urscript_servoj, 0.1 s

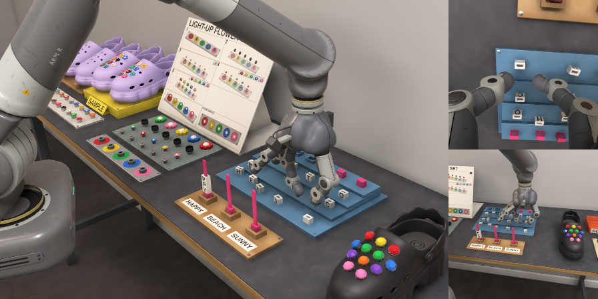R joints 16 32 18 98 -28 62 -124, 620 -20 73, -1 0 -100, -40 91 1, 23, tips 0 -24 176, 30 124 157, 0 22 178, -30 124 157. Torso joints 692. Base. Camera 277 -920 666, 18 87 -45, 97 -23 -7
servoj([0.2747, 0.5528, 0.3129, 1.7062, -0.4967, 1.0861, -2.1613])
rq_move(216)
set_thumb([0.000, -0.024, 0.176])
set_index([0.030, 0.124, 0.157])
set_middle([0.000, 0.022, 0.178])
set_ring([-0.030, 0.124, 0.157])
set_torso([0.692])
set_base([0.000, 0.000, 0.0000])

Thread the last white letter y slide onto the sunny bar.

servoj([0.2725, 0.5890, 0.3046, 1.7109, -0.4968, 1.0262, -2.1352])
set_thumb([0.000, -0.025, 0.176])
set_ring([-0.030, 0.124, 0.158])
set_base([0.000, 0.000, 0.0003])
